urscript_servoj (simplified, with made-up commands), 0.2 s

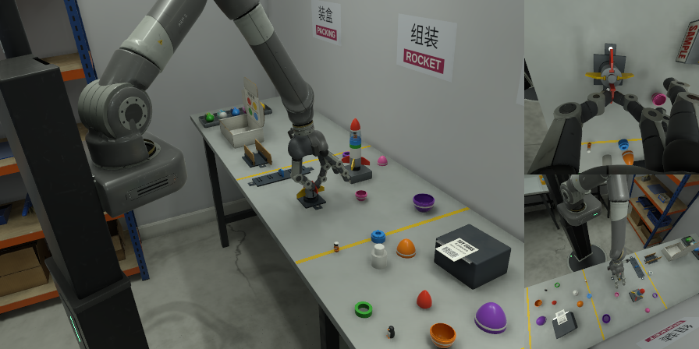R joints -13 47 -19 113 32 22 -23, 579 -37 78, 11 -4 -99, 95 -28 12, 0, tips 0 -10 175, 30 95 176, 0 9 177, -30 95 176. Torso joints 870. Camera -237 -929 742, 51 73 -46, 78 -61 -10
servoj([-0.2308, 0.8201, -0.3326, 1.9646, 0.5510, 0.3850, -0.4023])
rq_move(255)
set_thumb([0.000, -0.010, 0.175])
set_index([0.030, 0.095, 0.176])
set_middle([0.000, 0.009, 0.177])
set_ring([-0.030, 0.095, 0.176])
set_torso([0.870])

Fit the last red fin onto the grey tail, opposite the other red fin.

servoj([-0.2258, 0.8255, -0.3264, 1.9635, 0.5554, 0.3775, -0.4034])
set_thumb([0.000, 0.017, 0.158])
set_middle([0.000, -0.034, 0.147])
